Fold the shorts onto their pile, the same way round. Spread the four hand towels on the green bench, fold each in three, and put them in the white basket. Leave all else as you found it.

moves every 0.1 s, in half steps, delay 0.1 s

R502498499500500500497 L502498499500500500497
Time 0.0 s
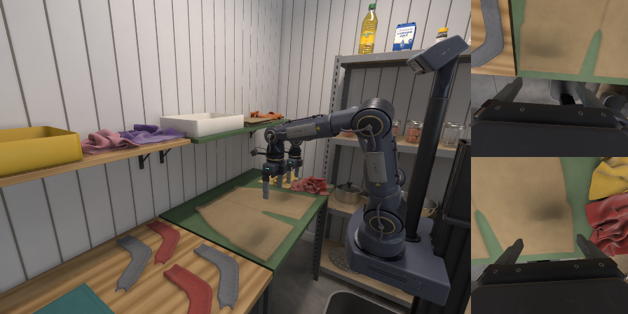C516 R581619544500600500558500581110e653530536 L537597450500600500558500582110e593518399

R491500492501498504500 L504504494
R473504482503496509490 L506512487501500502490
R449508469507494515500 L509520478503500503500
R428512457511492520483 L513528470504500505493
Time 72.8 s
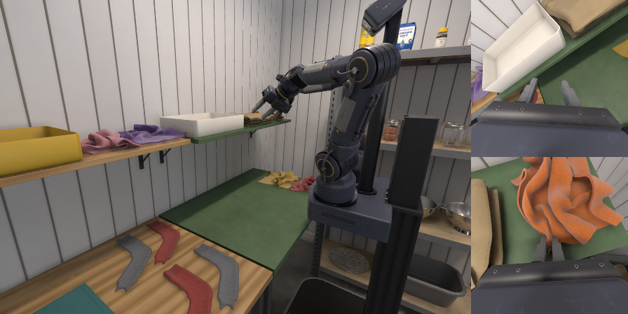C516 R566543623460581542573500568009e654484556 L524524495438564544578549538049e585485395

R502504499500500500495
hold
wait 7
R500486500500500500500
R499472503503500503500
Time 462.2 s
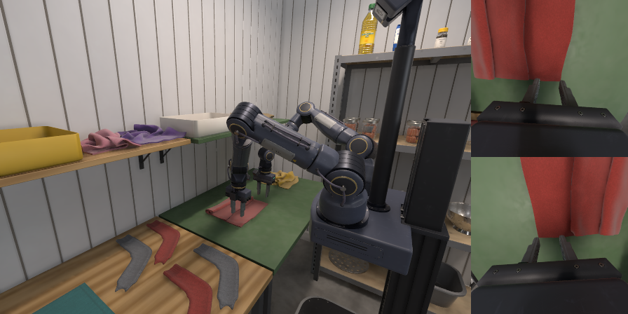C516 R538636529497600502418496558040e595525548 L502637478498600502581503442039e507522422

R503536503498502494500e485536507 L499534492497500497500
R503544501498502494500e484542508 L499542492497500497500
R502540499e485536505 L501540496
R500526500 L501526497
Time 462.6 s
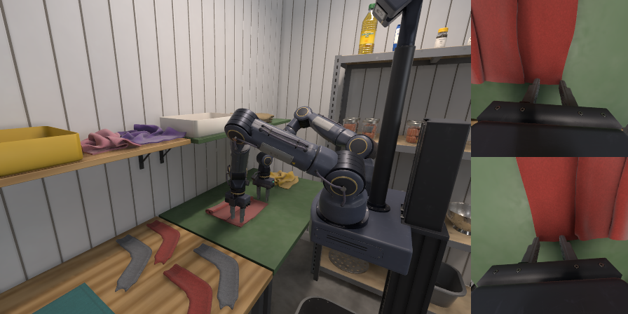C516 R538645530501600500419501559040e592533549 L502645477500600500581500442039e505529424

R501512497 L502512499
R501504497
hold
hold
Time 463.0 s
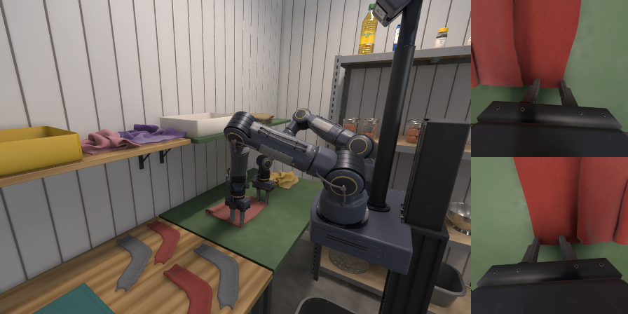C516 R538647529501600500419500559040e591534549 L502647477500600500581500442039e505530425

hold
R502500499 L501502497
R502502499 L501504497
R502506499 L502506499
R502506499 L502506499
R502506499 L502506499
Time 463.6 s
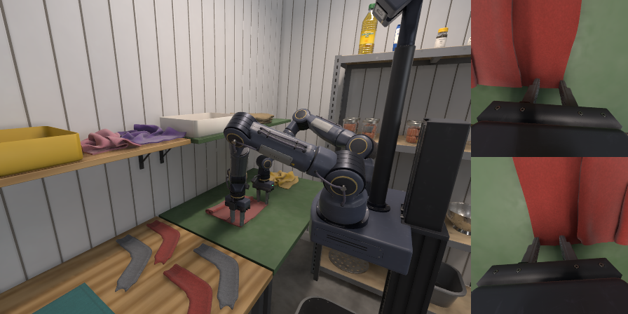C516 R538648529501600500419500559040e591535549 L502648477500600500581500442039e504530425

R502504499 L502506499
R502506499
hold
hold
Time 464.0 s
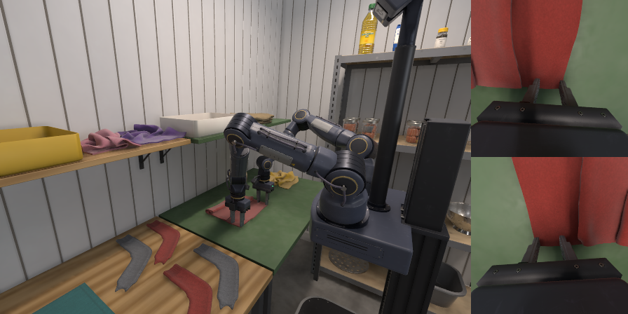C516 R538649529500600500419500559040e591535549 L502649477499600500581500442039e504531425

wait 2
R500504500500500500492 L500506500500500500493
R498504501 L498504501
R496504501500498500490 L496504501500500500490
R497506503 L496504501
R499504503500500500490 L498504501500500500490
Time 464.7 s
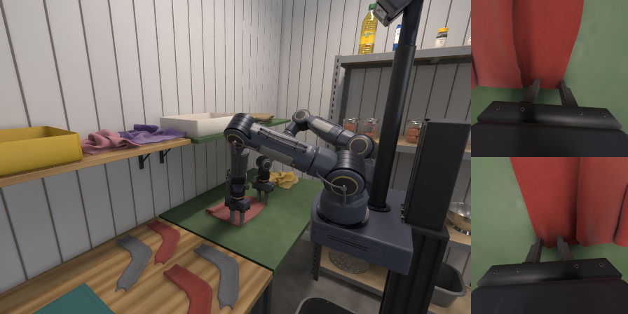C516 R538649530500600500419500558030e590535549 L501649477499600500581501442036e504531426

R497504503500500500490 L498506501500500500490
R499504503500500500495 L498504501500500500490
R497504503 L498504501
R499506503500500500494 L498506501499498498493
